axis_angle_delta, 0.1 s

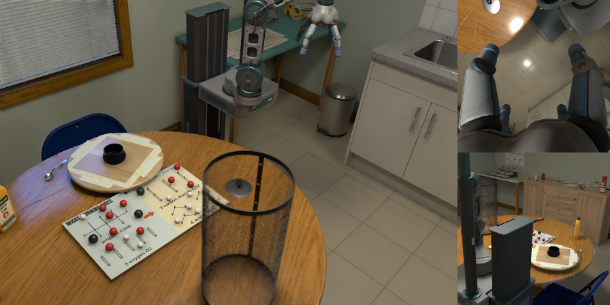R 410 45 510, 0 0 -100, 0 100 0, 160, tips 0 -93 158, 93 0 158, 0 93 158, -93 0 158. Base. Camera 1223 -1300 1135, -54 58 -60, 71 70 5

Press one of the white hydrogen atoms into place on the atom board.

position: -0.1 0.0 0.1; rotation: 0.02 -1.00 0.02 0.1
base: 4.8 0.0 0.0
